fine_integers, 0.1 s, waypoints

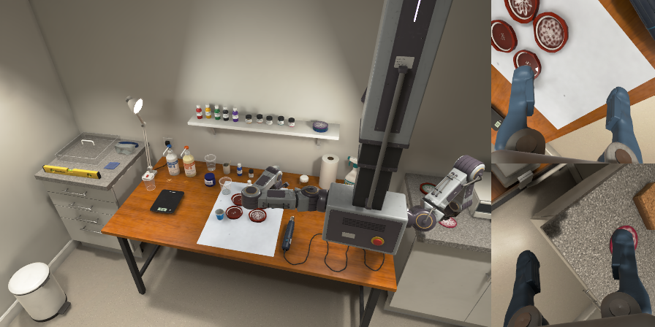R 324 -354 283, 51 14 -85, 85 -25 46, 72. L 236 448 278, 31 17 -94, -79 -50 -35, 72. Base. Camera -1054 133 1482, 77 27 -58, 31 -95 -4
32404,-35437,28265,22100,17712,7428,7200,23560,44838,27780,-24717,13688,-2809,7200,0,0,0

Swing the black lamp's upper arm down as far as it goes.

40649,-24980,35024,20268,17616,14037,7200,23606,44865,27745,-24722,13692,-2814,7200,-2,-43,1
